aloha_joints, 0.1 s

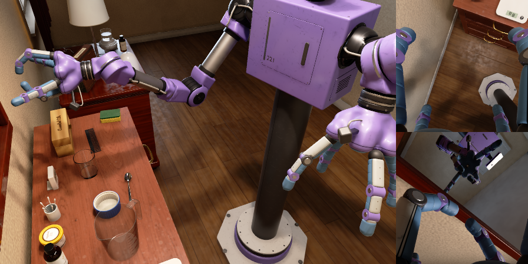R joints 32 9 97 -15 -52 45, 836 -425 1248, 91 -41 2, -3 -2 100, 24, tips 0 -22 163, 146 0 158, 0 22 163, -146 0 157. L joints 12 119 131 -102 83 -28, 462 412 1205, 32 12 -94, 70 -69 15, 195, tips 0 110 179, 110 0 179, 0 -110 179, -110 0 179. Camera 948 535 1695, -50 -59 -63, -76 65 0
[0.204, 2.076, 2.278, -1.775, 1.454, -0.481, 1.00, 0.000, 0.110, 0.179, 0.110, 0.000, 0.179, 0.000, -0.110, 0.179, -0.110, 0.000, 0.179, 0.553, 0.159, 1.692, -0.262, -0.902, 0.781, 0.12, 0.000, -0.022, 0.163, 0.146, 0.000, 0.158, 0.000, 0.022, 0.163, -0.146, 0.000, 0.157]

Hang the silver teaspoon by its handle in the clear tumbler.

[0.205, 2.073, 2.278, -1.776, 1.456, -0.482, 1.00, 0.000, 0.110, 0.179, 0.110, 0.000, 0.179, 0.000, -0.110, 0.179, -0.110, 0.000, 0.179, 0.571, 0.089, 1.687, -0.180, -1.104, 0.812, 0.12, 0.000, -0.022, 0.163, 0.147, 0.000, 0.157, 0.000, 0.023, 0.163, -0.147, 0.000, 0.157]
